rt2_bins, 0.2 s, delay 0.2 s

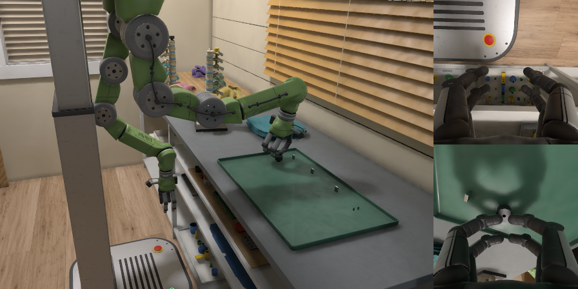R 538 -140 779, -11 21 -97, -89 -46 0, 7, tips 19 -12 131, 18 12 131, -18 11 131, -18 -12 130. L 208 189 433, 0 0 -100, 0 100 0, 59, tips 18 38 146, 18 -38 147, -18 -38 147, -18 38 147. Base. Camera -92 -1198 1320, 33 86 -39, 94 -35 2

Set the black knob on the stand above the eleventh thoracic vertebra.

0 130 128 137 115 122 117 216 128 122 127 128 134 127 128 134 128 128 122 128 128 128 128 128 128 128 135 128 128 128 128 128 128 128 128 128 128 128 128 128 128 128
